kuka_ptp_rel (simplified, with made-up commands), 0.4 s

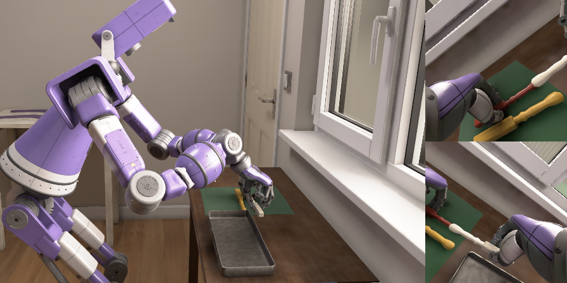R joints 59 34 -30 106 25 -82 35, 563 -191 68, 0 0 -100, 100 -1 0, 12, tips 15 33 124, 24 59 126, 6 60 125, -10 44 55. L joints 65 8 -44 87 5 -81 43, 584 8 19, 0 0 -100, -100 1 0, 13, tips 15 -31 124, 23 -60 126, 6 -59 125, -11 -44 55. Torso joints 391. Base. Camera 271 -1420 584, 12 96 -25, 99 -11 3

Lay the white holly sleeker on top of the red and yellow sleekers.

R: GRIP(0.0)
L: PTP_REL {A1 0.18, A2 0.00, A3 0.13, A4 0.17, A5 0.14, A6 -0.31, A7 -0.13}
L: GRIP(15.4)
L: SET_thumb({thumb_x -0.4, thumb_y 14.2, thumb_z 4.5})
L: SET_index({index_x 1.0, index_y -9.3, index_z 2.6})
L: SET_middle({middle_x 0.1, middle_y -8.3, middle_z 3.1})
